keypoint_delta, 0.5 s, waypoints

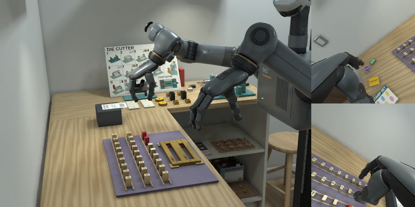R -65 402 1322, 0 100 0, -100 0 -8, 21, tips 17 18 124, 25 67 125, 6 44 75, -13 40 67. L 140 339 901, 0 100 0, 97 0 26, 96, tips 17 13 122, 29 -106 123, 6 -107 125, -18 -107 121. Camera 1449, -1 31 95, 100 4 0

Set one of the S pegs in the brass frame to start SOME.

R464642486490501493508501505t499507499i500500499m500500500r500500501 L500500500
